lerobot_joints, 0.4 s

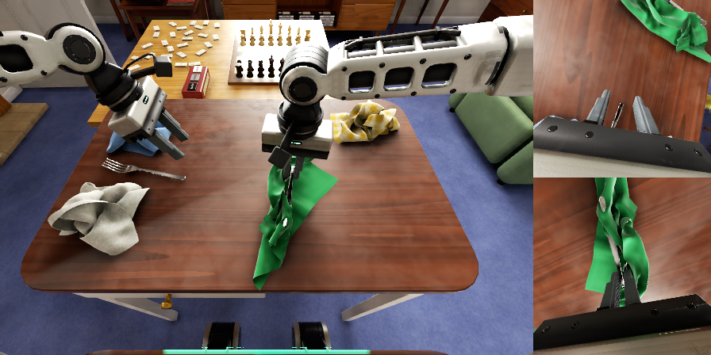R joints 90 23 -103 102 87 -77 -92, 405 -50 873, 0 0 -100, 16 99 0, 9. L joints 90 54 -102 99 108 -62 -52, 452 177 901, 0 -43 -90, -100 0 0, 40. Torso joints 397. Base. Head 0 54. Camera 113 0 1260, 58 0 -81, 0 -100 0
{"right_j1.pos": 89.9, "right_j2.pos": 23.3, "right_j3.pos": -102.9, "right_j4.pos": 101.9, "right_j5.pos": 87.0, "right_j6.pos": -77.2, "right_j7.pos": -91.6, "right_grip.pos": 8, "left_j1.pos": 90.0, "left_j2.pos": 54.3, "left_j3.pos": -101.5, "left_j4.pos": 99.4, "left_j5.pos": 108.2, "left_j6.pos": -61.6, "left_j7.pos": -51.6, "left_grip.pos": 36, "t1.pos": 396.9, "forward.pos": 0.0, "left.pos": 0.0, "turn_left.pos": 0.0, "pan.pos": 0.0, "tilt.pos": 54.4}

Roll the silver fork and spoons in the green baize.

{"right_j1.pos": 89.7, "right_j2.pos": 22.4, "right_j3.pos": -102.8, "right_j4.pos": 103.8, "right_j5.pos": 86.4, "right_j6.pos": -77.4, "right_j7.pos": -103.6, "right_grip.pos": 0, "left_j1.pos": 90.0, "left_j2.pos": 54.3, "left_j3.pos": -101.5, "left_j4.pos": 99.5, "left_j5.pos": 108.2, "left_j6.pos": -61.6, "left_j7.pos": -51.5, "left_grip.pos": 36, "t1.pos": 396.8, "forward.pos": -0.1, "left.pos": 0.0, "turn_left.pos": 0.0, "pan.pos": 0.1, "tilt.pos": 54.5}
